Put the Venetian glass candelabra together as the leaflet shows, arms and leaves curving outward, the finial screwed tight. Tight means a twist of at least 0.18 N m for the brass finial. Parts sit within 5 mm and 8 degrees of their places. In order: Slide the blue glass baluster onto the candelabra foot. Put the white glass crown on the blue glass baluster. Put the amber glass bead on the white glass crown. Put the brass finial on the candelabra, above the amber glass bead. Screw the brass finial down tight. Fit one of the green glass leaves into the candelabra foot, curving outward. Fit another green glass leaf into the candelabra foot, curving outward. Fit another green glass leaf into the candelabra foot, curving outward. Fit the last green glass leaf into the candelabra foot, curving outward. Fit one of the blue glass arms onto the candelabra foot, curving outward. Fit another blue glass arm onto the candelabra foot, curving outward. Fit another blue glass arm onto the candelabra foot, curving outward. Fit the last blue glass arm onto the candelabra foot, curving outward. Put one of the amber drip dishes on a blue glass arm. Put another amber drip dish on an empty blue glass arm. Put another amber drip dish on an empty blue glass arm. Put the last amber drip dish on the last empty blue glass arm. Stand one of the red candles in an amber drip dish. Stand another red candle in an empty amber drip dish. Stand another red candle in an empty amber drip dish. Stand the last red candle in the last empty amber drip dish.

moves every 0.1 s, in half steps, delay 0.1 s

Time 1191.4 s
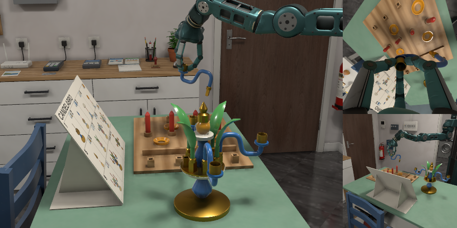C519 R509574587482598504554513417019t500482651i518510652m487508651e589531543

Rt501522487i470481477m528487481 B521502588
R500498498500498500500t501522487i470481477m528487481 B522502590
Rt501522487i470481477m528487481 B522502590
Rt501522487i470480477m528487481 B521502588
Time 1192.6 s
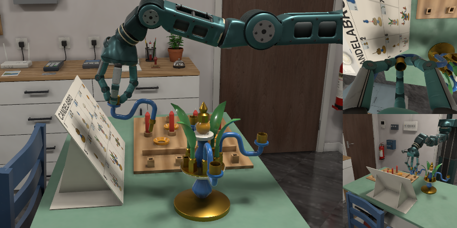C519 R465574493483598495590514458019t500482651i518510652m487508652e557531495

R503498505t501522488i469480476m528488481
Rt501522488i469480476m528488482
Rt501522488i469480476m528488482
Rt501522488i469480476m528488482
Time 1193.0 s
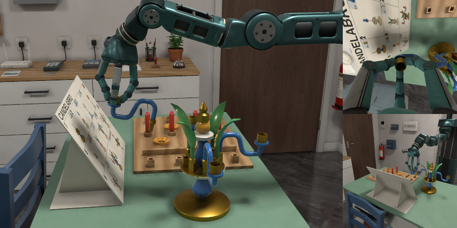C519 R466574493482598495590514458019t500482651i518510652m487508652e556532495

Rt501522488i469480476m528488482
Rt501522488i469480476m528488482
Rt501522488i469480476m528488482
Rt501522488i469480476m528488482
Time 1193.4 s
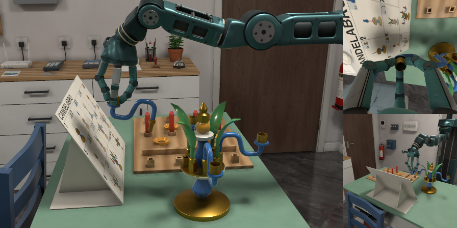C519 R465574494482598495590514458019t500482651i518510652m487508652e556532495

Rt501522488i469480476m527488482
R503496495t501522488i469480475m527488482 B500500500
R514488478499500496500t501522488i469480475m527488482
R525484457502500491500t501522488i469480476m527488482
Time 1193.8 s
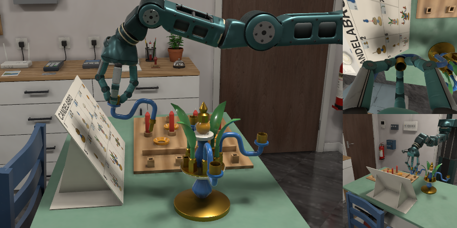C519 R466574493482598495589514458019t500482651i518510652m487508652e556532495

R541490435506500488500t501522488i470480477m527488482
R553506425509498486500t501522488i470480477m527488482
R560530427510498481500t501522488i470480476m527488482
R556544440512500481500t501522488i469480476m527488482
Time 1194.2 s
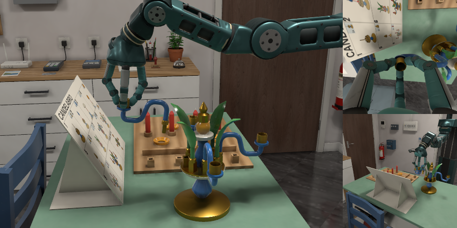C519 R475574480491600499591508459019t500482651i518510652m487508652e558536487

R547556463509502484500t501522488i469480476m527489482
R535554482506504488500t501522488i470480476m527489482
R521542495502502491500t501522488i470480477m527489483
R510526500501502494500t501522488i470480476m527489483
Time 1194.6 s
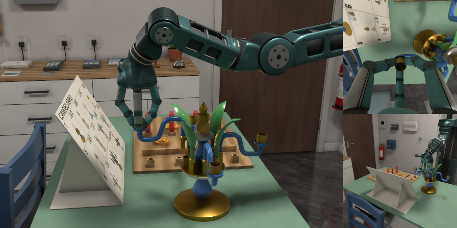C519 R484585473501600504590501457019t500482651i518510652m487508652e561545480

Rt501522488i469480476m527489483
Rt501522488i469480476m527489483
R500498500t501522488i469480476m527489483
Rt501522488i470480476m527489483
Rt501522488i470480476m527489483
Rt501522488i470480476m527489483
Rt501522488i469480476m527489483
Rt501522488i469479476m527489483
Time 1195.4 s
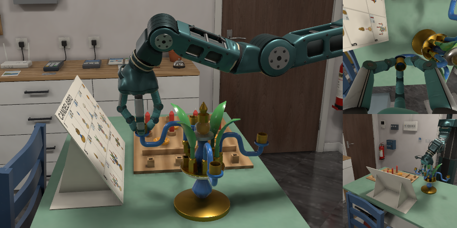C519 R484587473503600504590499457019t500482651i518510652m487508652e561544480

Rt501522488i469480476m527489483
R502500500498498500500t501522488i470480476m527489483
R502502500496498501500t501522488i470480476m527489483
R502510502t501522488i469479476m527489483
R500514502t501522488i469479475m527489483
R500514500t501522488i469479475m527490483
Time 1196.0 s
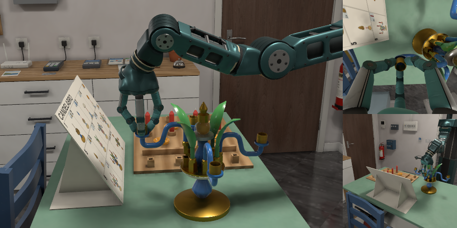C519 R484588473502600503591499458019t500482651i518510652m487508652e561547481

R500512500t501522488i470480476m527490483
R502512500t501522488i470480476m527490483
R502514500t501522488i470479476m526490484
R502518500t501522488i470479476m526490484
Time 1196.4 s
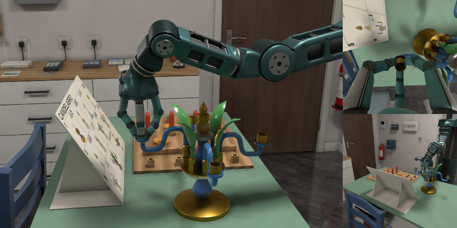C519 R484591473502600503591499458019t500482651i518510652m487508652e561548481

R502522500t501522488i470479476m526490484
R500520500t501522488i470479476m526490484
R500514500t501522488i470479476m526490484
R500508500500500498500t501522488i470479476m526490484
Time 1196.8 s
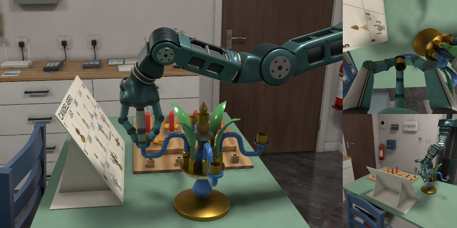C519 R485595473502600503591499458019t500482651i518510652m487508652e562550481

R500504500t501522488i470479476m526490484
R498502500501500496500t501522488i470479475m526490484
R498502500t501522488i470479475m526490484
Rt501522488i470479475m526490484
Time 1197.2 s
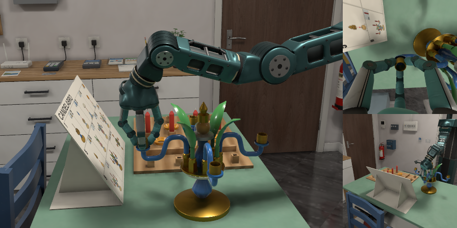C519 R484596473504600503590498457019t500482651i517510652m486508652e561548481

Rt501522488i470479476m526490484
Rt501522488i470479476m526490484
Rt501522488i470479476m526490484
R500500500t501515493i479485486m518493491
R500500500500498500500t500504499i495496498m504498499
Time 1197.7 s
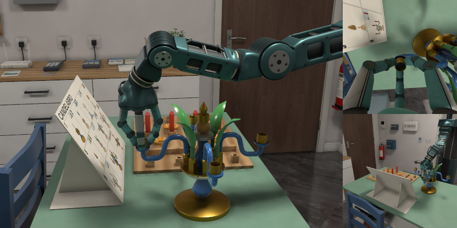C519 R484597473504600503590497458019t500482651i517510651m486508652e561547481

Rt500499500i501500500m499500500
Rt500499500i501501500
Rt500498499i501501499m499501499
Rt500498499i501501499m498501499
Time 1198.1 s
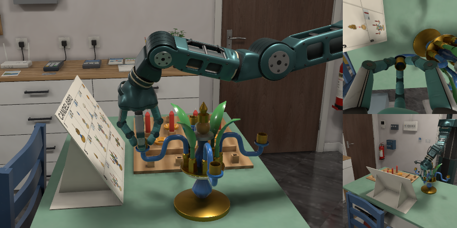C519 R484597473504600503591497458024t500480652i520511652m485509652e561547481

Rt500493500i506503500m491505500
Rt500485500i511506500m486508500
R500494500t500482501i515509501m483510501
R500472500t500481500i516509500m483510500
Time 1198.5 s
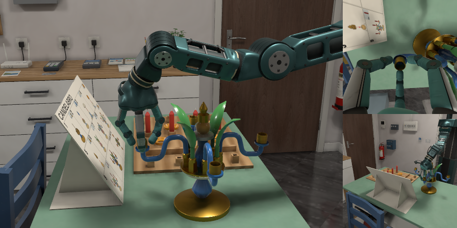C519 R484596473504600503591497458043t500469652i526515652m476514652e561547481

R499452506498502500500t500489500m488507500
R495442524t500494500i506503500
R491452549497506503500
R485470577495510507500
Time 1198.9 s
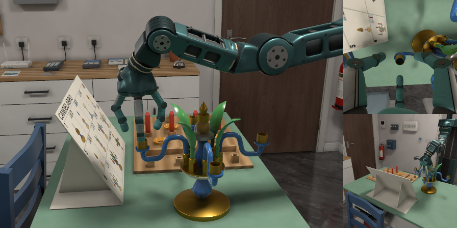C519 R484587476504600502590497457073t500455652i539523652m462522652e560544482

R485496596494514510500
R486514602495514507500
R492524592495514505500
R500530572497512503500
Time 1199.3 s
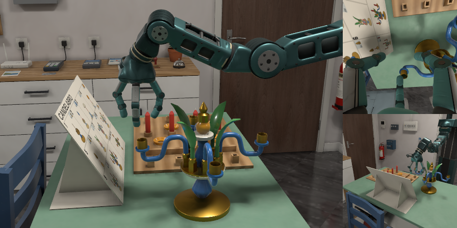C519 R480587495498600498586501449074t500455652i539523652m461523652e559548492

R506530546498508502500
R504518520
hold
R500498500500500500500
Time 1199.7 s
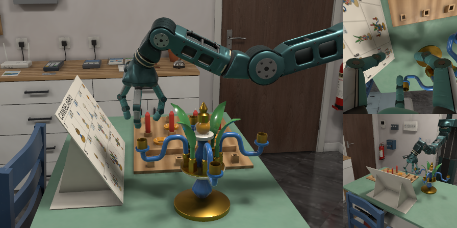C519 R481591503497600497584501445074t500455652i539523652m461523652e560554498

hold
hold
B500500498
B498500490
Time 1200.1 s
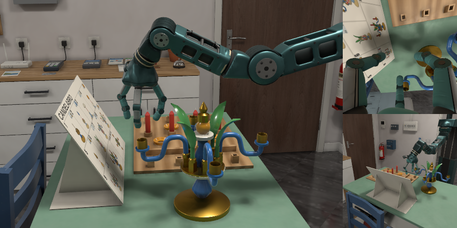C519 R481591503497600497584501445074t500455652i539523652m461523652e560554498

B495500475
R500500502 B491500459
R503498505 B489501445
B487501434
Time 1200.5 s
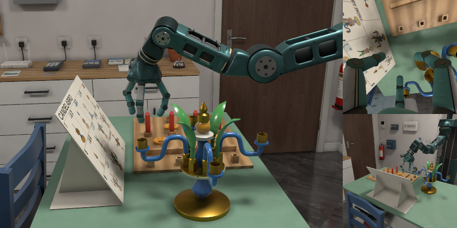C519 R484592517497600497579501439074t500455652i539523652m461523652e562554504

B485501427
R500500502 B484501425
B484501426
B486501430
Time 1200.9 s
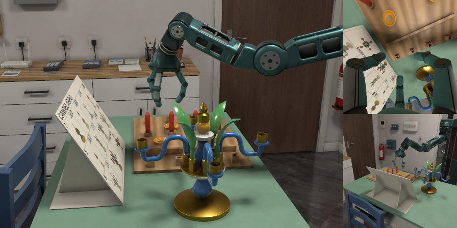C519 R498591552496600498564501424074t500455652i539523652m461523652e571554522

B487501437
B490501449
R498502498 B492500463
R497500497 B496500479
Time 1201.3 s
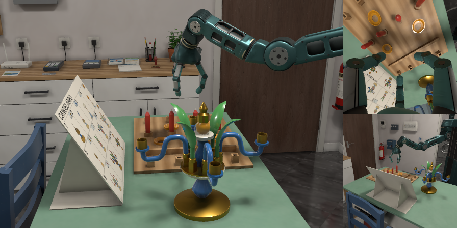C519 R514591577496600498551501414074t500455652i539523652m461523652e582554537

R495502495
R495500495
hold
hold
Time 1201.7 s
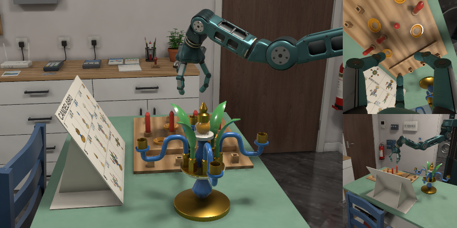C519 R516591580496600499549501413074t500455652i539523652m461523652e584554539

hold
R517520504500502500500
R533542509502502498500
R552566513501504496500
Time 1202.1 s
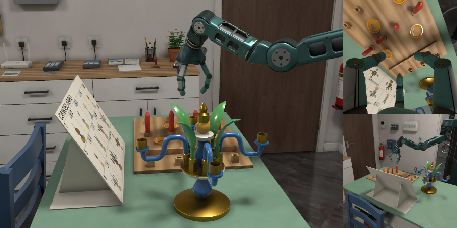C519 R518594580496600499548501412074t500455652i539523652m461523652e585556539

R563574515501504496500
R570584511499506496500
R572582509500506498500
R560576503502504498500
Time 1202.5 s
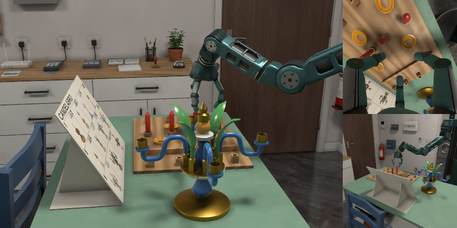C519 R531609583498600499545500411074t500455652i539523652m461523652e593572539

R548568502501502496500
R529552500
R514536499
R502518500
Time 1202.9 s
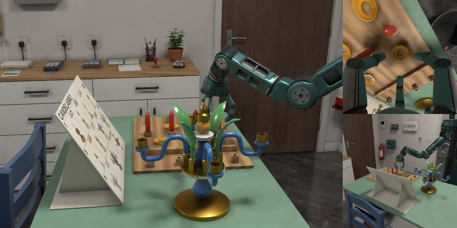C519 R540622583500600500544500410074t500455652i539523652m461523652e602583537

R500506500
hold
hold
hold
R498518500500502500500
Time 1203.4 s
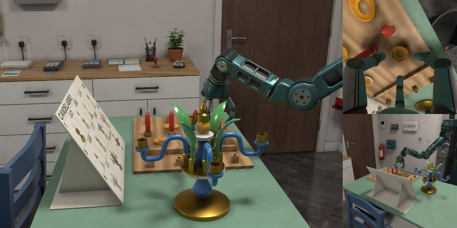C519 R540623583500600500544500410074t500455652i539523652m461523652e603584536

R498536500
R498546500
R498544500
R500542500
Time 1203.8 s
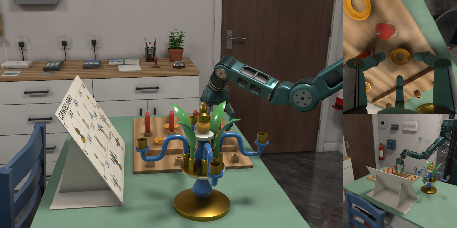C519 R539630583500600500543500410074t500455652i539523652m461523652e603585536

R502540500
R500530500
R500520500
R500510500
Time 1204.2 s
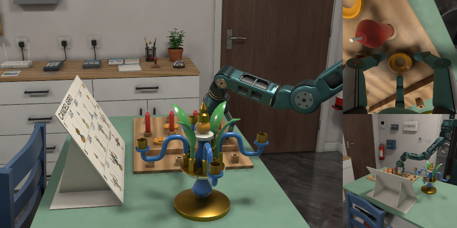C519 R540637583500600500543500410074t500455652i539523652m461523652e604586535

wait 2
Rt500502500i498499500m502499500
Rt500505500i496498500m504498500
hold
Rt500505500i496498500m504498500
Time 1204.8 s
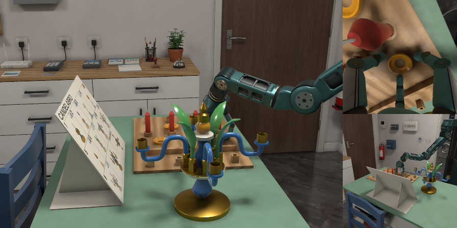C519 R540638583500600500543500410071t500456652i538522652m462522652e604587535

Rt500504500i496498500m504498500
Rt500504500i496498500m504498500
Rt500504500i496498500m504498500
Rt500504500i496498500m504498500
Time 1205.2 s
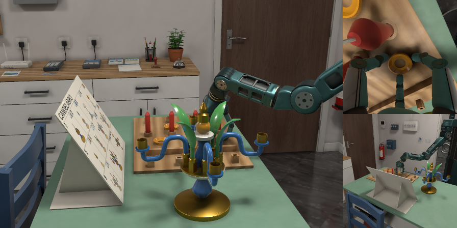C519 R540638583500600500543500410061t500462652i534520652m466520652e604587535

Rt500504500i496498500m504498500
Rt500504500i496498500m504498500
Rt500501500i499499500m501499500
Rt500508497i489494496m511494496
Rt500517494i479488491m521488491
Rt500522491i473484487m528484487
R500498500t500521492
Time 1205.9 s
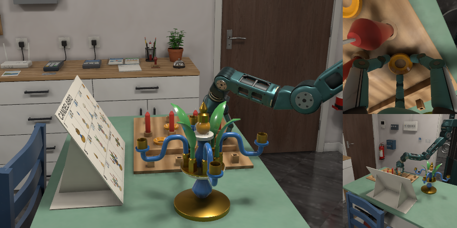C519 R540638583500600500543500410051t500467652i530517652m470517652e604587535

R500484500m526485488
R500466500
R497450495
R492444483500496500500
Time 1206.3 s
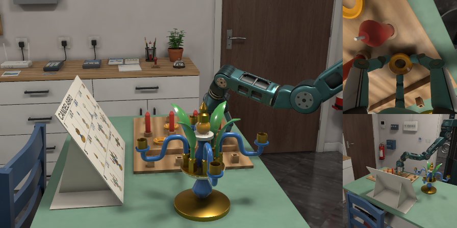C519 R540635583500600500543500410050t500467652i529517651m471517652e604586535

R483436463500492500500
R479428441498486500500
R475428426498482500500
R475432417496480501500
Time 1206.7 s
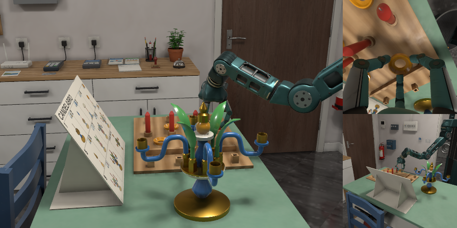C519 R537622576499600500548500412050t500467652i529517651m471517652e602585533

R478440413496480501500
R481444414496480501500
R487456425496482501500
R491466443498486500500
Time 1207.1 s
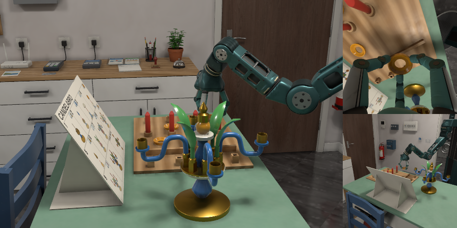C519 R532609559498600498560499420050t500467652i529517651m471517652e598584526

R497482468498492500500
R499494488
hold
hold
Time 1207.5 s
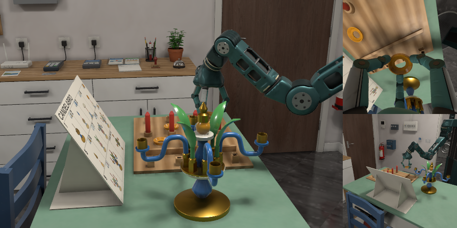C519 R531605551498600497565499424050t500467652i529517651m471517652e596583523

hold
hold
B505500505
B517500518
